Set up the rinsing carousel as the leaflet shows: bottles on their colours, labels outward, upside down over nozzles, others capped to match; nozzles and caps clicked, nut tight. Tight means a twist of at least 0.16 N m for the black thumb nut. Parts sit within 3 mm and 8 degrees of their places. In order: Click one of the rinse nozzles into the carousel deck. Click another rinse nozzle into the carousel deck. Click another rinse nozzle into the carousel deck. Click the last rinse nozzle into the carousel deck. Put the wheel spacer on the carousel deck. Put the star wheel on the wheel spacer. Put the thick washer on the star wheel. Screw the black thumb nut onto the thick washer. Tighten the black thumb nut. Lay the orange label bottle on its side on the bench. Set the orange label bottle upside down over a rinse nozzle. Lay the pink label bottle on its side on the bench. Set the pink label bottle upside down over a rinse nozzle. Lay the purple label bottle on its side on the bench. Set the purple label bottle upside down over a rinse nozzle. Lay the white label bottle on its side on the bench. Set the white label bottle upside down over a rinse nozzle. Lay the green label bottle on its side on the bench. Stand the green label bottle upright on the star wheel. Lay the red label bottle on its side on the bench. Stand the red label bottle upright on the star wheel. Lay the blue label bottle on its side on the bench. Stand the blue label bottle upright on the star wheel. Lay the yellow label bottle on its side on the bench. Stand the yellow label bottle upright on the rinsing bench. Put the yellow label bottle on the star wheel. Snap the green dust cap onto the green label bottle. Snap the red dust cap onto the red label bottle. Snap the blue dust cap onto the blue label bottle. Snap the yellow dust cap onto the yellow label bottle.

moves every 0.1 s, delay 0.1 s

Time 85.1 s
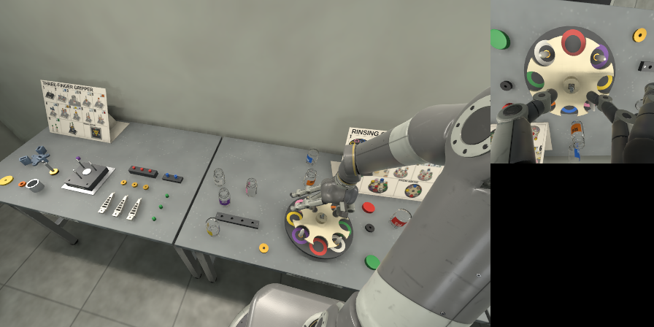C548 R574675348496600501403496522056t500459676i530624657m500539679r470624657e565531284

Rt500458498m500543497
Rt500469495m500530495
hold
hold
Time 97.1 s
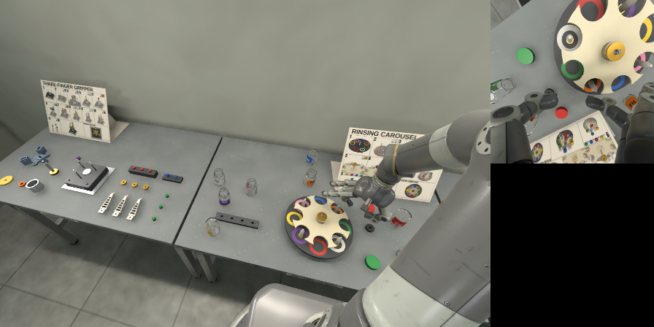C548 R607675348498600502431497573046t500464658i530623659m500533660r470624657e576535286

R542539499501513500500
R535542499501511500500
R524536500501507499500
R512527501501504499500
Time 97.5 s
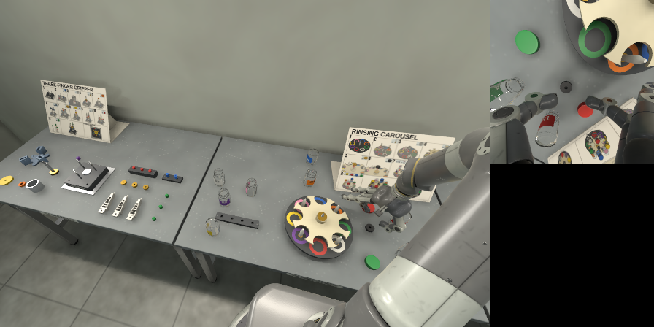C548 R626691347497600503448496585046t500464658i530622659m500533660r470624657e591546294

R504515500
R501506500
R500502500500500499500
hold
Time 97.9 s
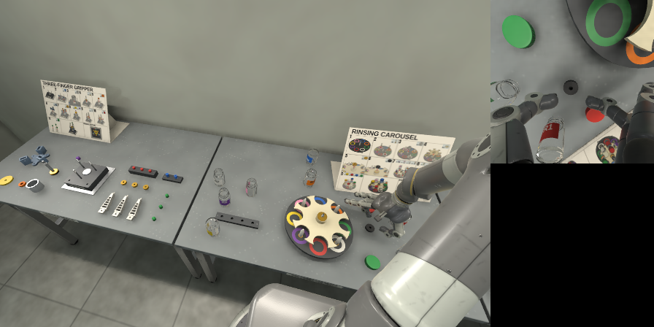C548 R630699347498600503451496587046t500464658i530622659m500533660r470624657e595551297

hold
hold
R500510500
R499521501
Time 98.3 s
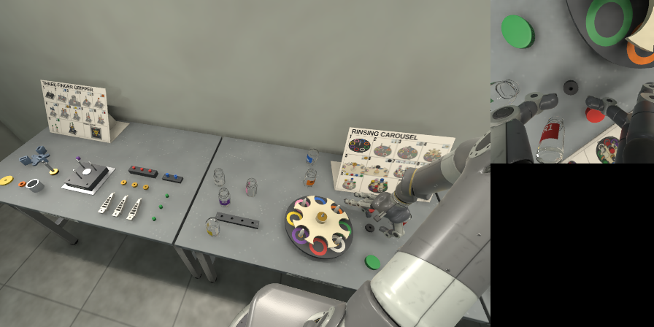C548 R629699348498600503451497587046t500464658i530622659m500533660r470624657e595551297

R499525501
R499522500
R499516500
R500510500
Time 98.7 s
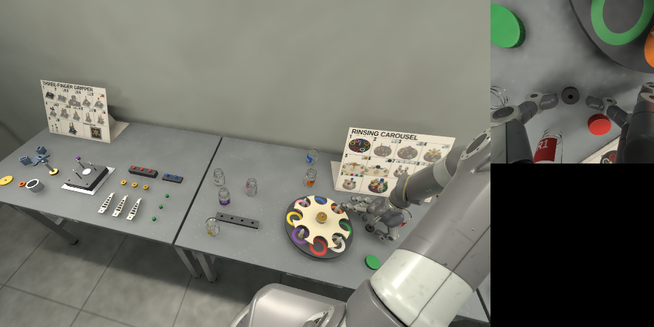C548 R629709348498600503451497587046t500464658i530622659m500533660r470624657e598557301

R500504500
R500501500
hold
hold
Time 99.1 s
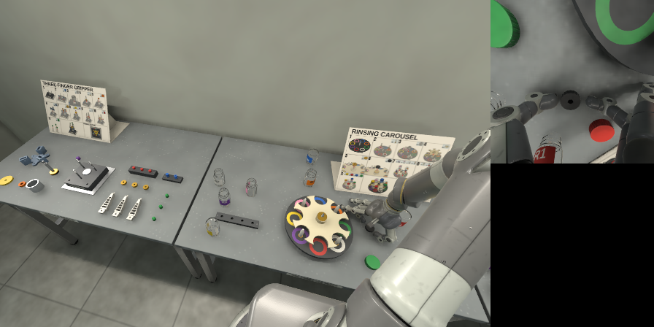C548 R629711348498600503451497587046t500464658i530622659m500533660r470624657e599559302

Rt500503500i500502498m500496500
Rm500495500
Rt500503500m500495500
Rt500506500m500495500
Rm500495500
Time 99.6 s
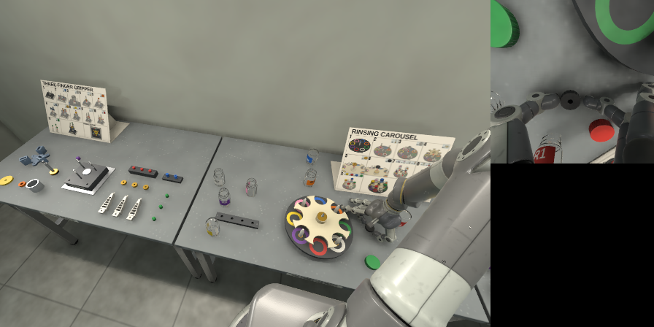C548 R629711348498600503451497587038t500467658i530621660m500528660r470624657e599559302

Rt500505500m500495500
Rt500504500m500495500
Rt500499499m500499499
Rt500500499i500502498m500496498r500498502
Rt500502498i500498502m500494497r500493506
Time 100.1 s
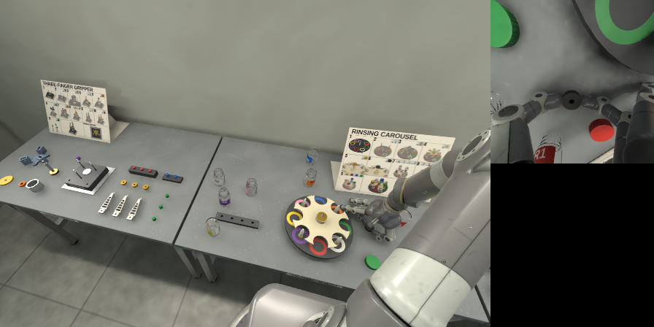C548 R629711348498600503451497587031t500471658i530621660m500525660r470624657e599559302

R500498500500499500500t500504498i500494505m500493497
R499485500500497500500t500506498i500492506m500492497r500492506
R497469500500495500500i500491507r500492506
R495454499500494500500i500493505r500492506
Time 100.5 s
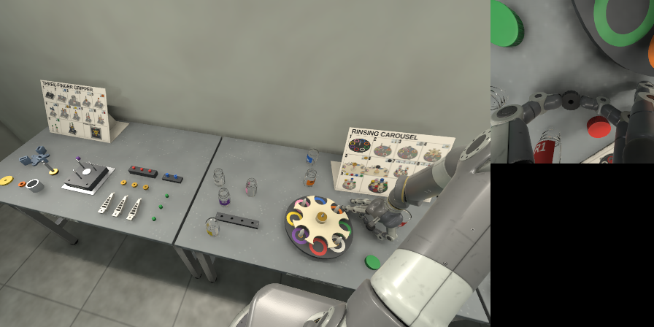C548 R629707348498600503448496586029t500471657i530614666m500523659r470616664e598557301

R491447499500493500500i500494504r500492505
R485445500500491500500i500497502r500492505
R477449500499488500500i500497502r500492505
R464461501499482501500i500496502r500492505
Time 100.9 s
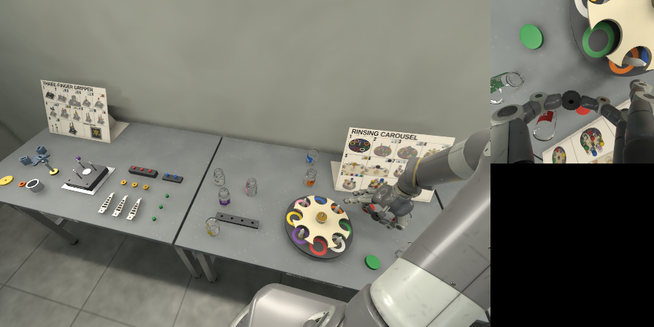C548 R624684348499600504438496578028t500471658i530608670m500523659r470607670e589544291

R453474501499476501500
R445487501499472500500
R442496501499471500500i500496502
R442500501500471501500i500495502
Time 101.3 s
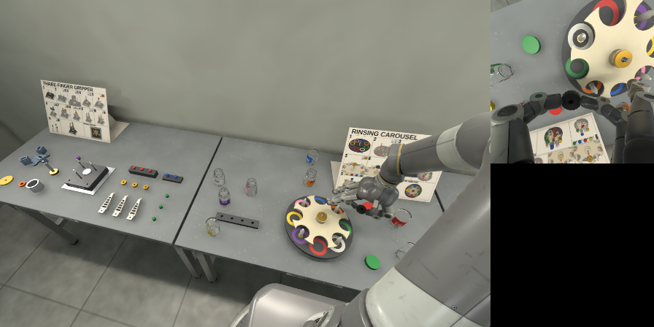C548 R602674348498600502413497550028t500471658i530604672m500523659r470600674e578535284

R443500501500471501500
R449500500500474501500i500495502m500493498
R456503500499478501500i500495502
R473509501500486500500
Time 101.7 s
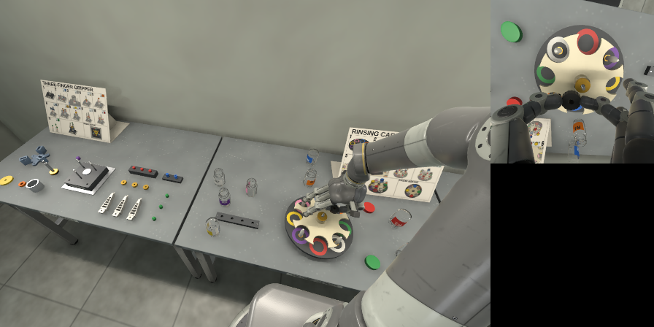C548 R579674348497600501401497510029t500471658i530598675m500523660r470600675e571532282

R489514501500494500500
R497511500
R500505500
hold
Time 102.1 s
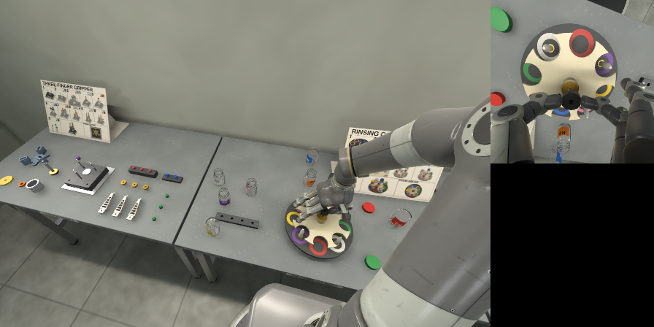C548 R573679348497600500400497501028t500472658i530595676m500523660r470600675e570533286

hold
R500500500
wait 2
R500501500
R501502499501500501500
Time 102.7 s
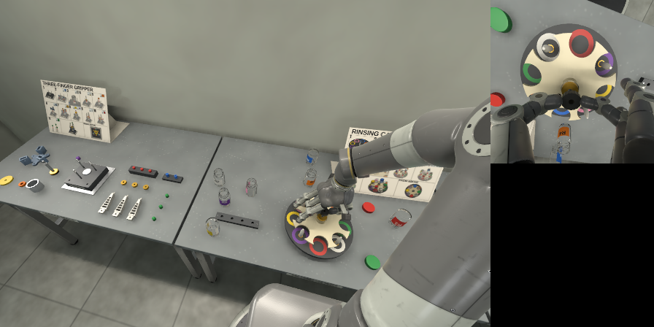C548 R573679348497600500400497501028t500472658i530595676m500523660r470600675e570533286

R501503498502500501500
R501504499
R500505500
R500506500
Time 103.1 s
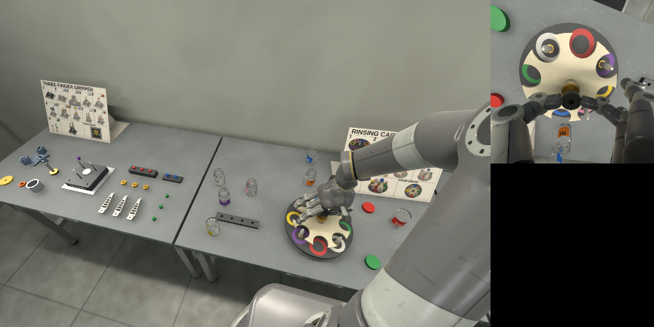C548 R574680348496600502400496501028t500472658i530595676m500523660r470600675e571533286

R500505500
R500505499
R500506500
R500506500
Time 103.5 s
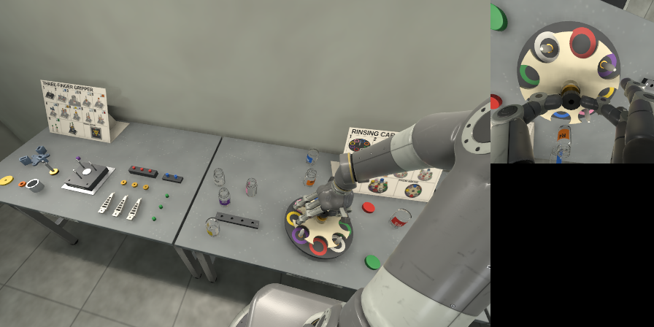C548 R574683348496600502400496501028t500472658i530595676m500523660r470600675e572535288

hold
R499502499
hold
R500500500
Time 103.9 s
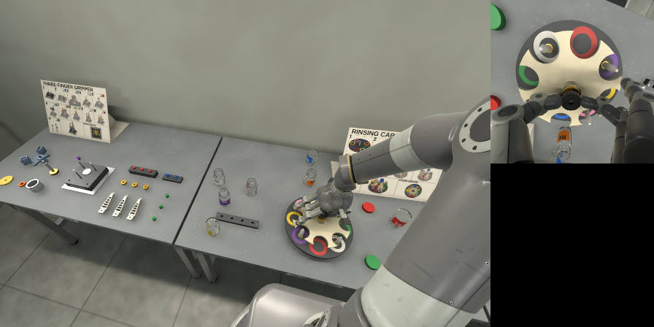C548 R574684348496600502400496501028t500472657i530595676m500523660r470600675e573535289

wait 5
Rt500504499m500492497
R499501500t500502500m500496499
Rt500499500m500500501
Rt500498500m500502500
Rt500497500m500503500
Rt500496500m500504499
Rt500493501i500510495m500508500r500508495
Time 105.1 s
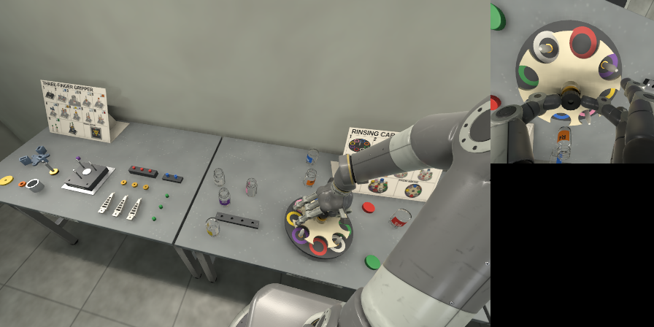C548 R574684348496600502400496501032t500469658i530595676m500525660r470600675e573535289

Rt500494500i500519489r500514491
Rt500498500i500520488r500515490
Ri500519487r500515489
Ri500513491r500512490
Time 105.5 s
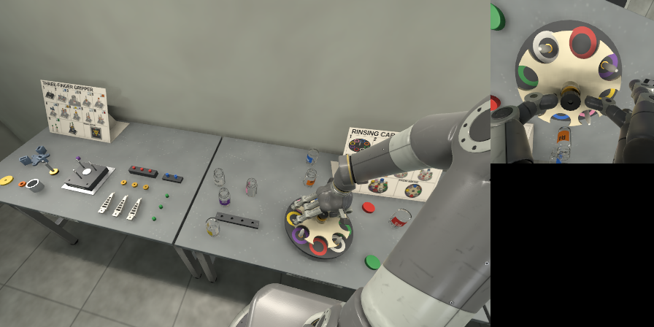C548 R574684348496600502400496501045t500464658i530610668m500532660r470611668e573535289

R500492500500498500500i500508494r500509493
R500480499500496500500i500504496r500506495
R500475499500487500500
R500478500500475500500i500504496
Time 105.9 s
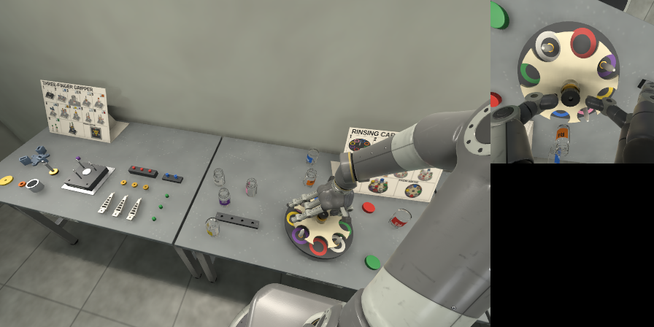C548 R574680348496600502400496498044t500465658i530622660m500532660r470624657e571533285

R501485501500473500500i500505496r500502498
R500491501500478500500
R500495501500487500500i500505496
Ri500502498
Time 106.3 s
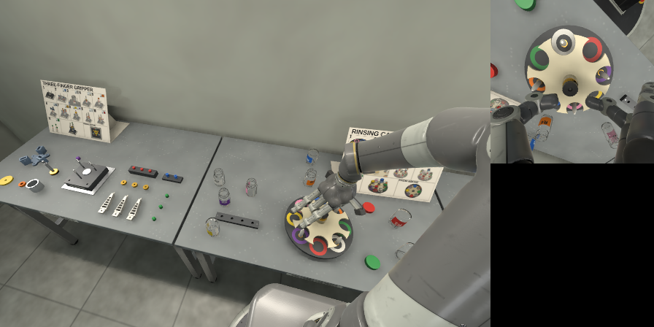C548 R574673348496600501407496463044t500465658i530623659m500532660r470622659e571531280

R500500500
R500500500500500500500
Ri500502498
R500500500
Rt500498504m500503503
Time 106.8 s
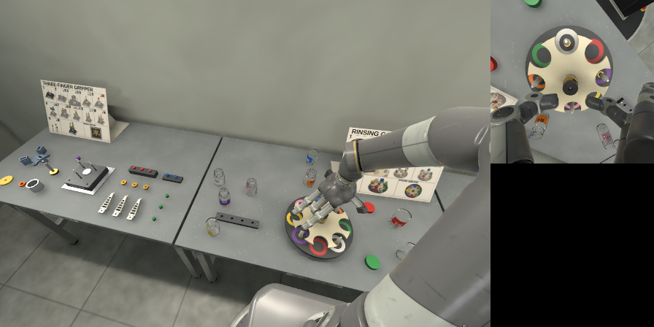C548 R574672348496600500409496459044t500465658i530623659m500532660r470623659e571531280

Rt500488512m500517513
Rt500464520m500538519
Rt500454517m500548515
Rt500459508m500540505
hold
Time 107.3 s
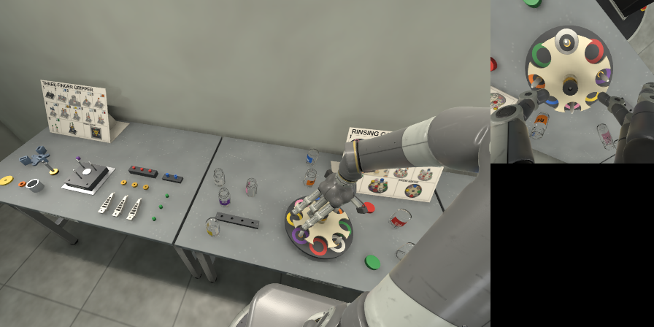C548 R574672348496600500409496459108t500437677i530623659m500567679r470623659e571531280

Rt500485497m500509499
hold
Rt500496499i500502498m500499500r500502498
Rt500508499m500490500
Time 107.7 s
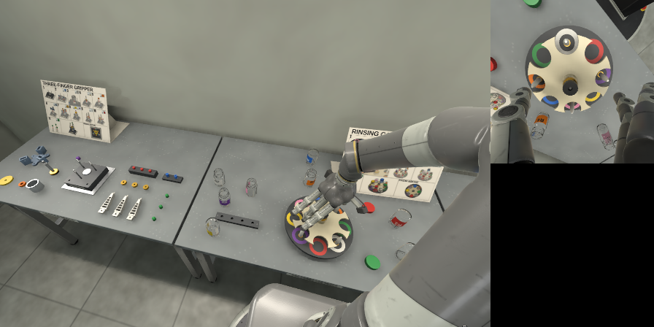C548 R574672348496600500409496459153t500409677i530623659m500590678r470623659e571531280

Rt500511500m500489500
Rt500510499m500490499
Rt500509499m500490499
Rt500508499m500489499
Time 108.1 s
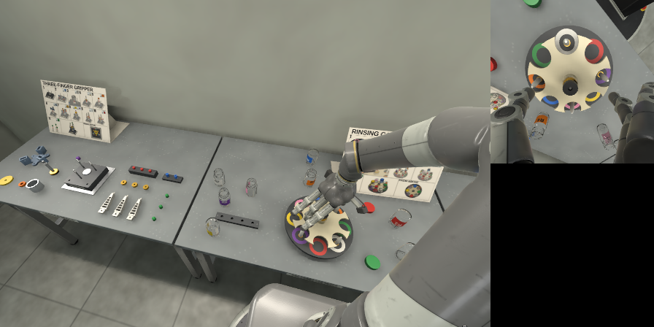C548 R574672348496600500409496459137t500418676i530622659m500579679r470622660e571531280

Rt500507500m500488500
Rt500506500m500488500
Rt500507500m500487500
Rt500507500m500488500
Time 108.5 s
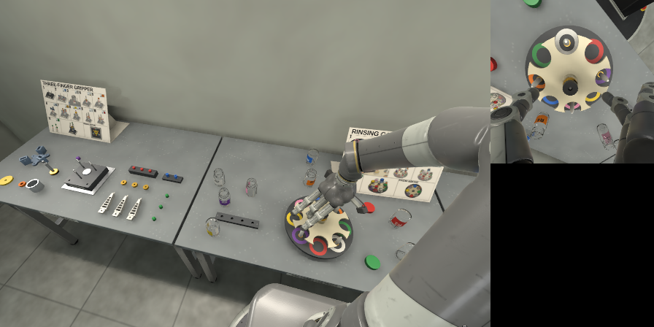C548 R574672348496600500409496459116t500426676i530622659m500565678r470622660e571531280

Rt500508499m500488500
Rt500509499m500487500
Rt500509500m500488500
Rt500509500m500488500
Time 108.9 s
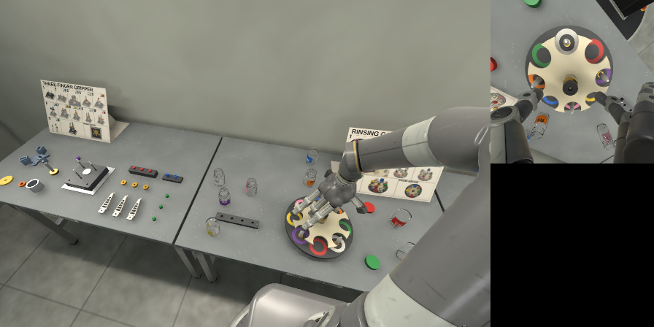C548 R574672348496600500409496459093t500435676i530622659m500551678r470622660e571531280

Rt500510500m500488500
Rt500510500m500488500
Rt500510500m500495500
Rt500512500m500496500
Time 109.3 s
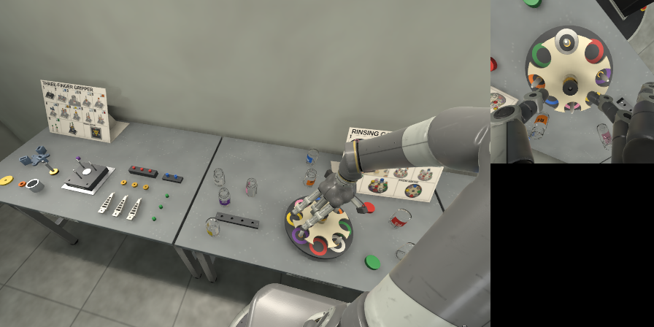C548 R574672348496600500409496459068t500445676i530622659m500537678r470622660e571531280

Rt500512500m500498500
Rt500512500
Rt500512500
Rt500502499i500502498m500495499r500502498
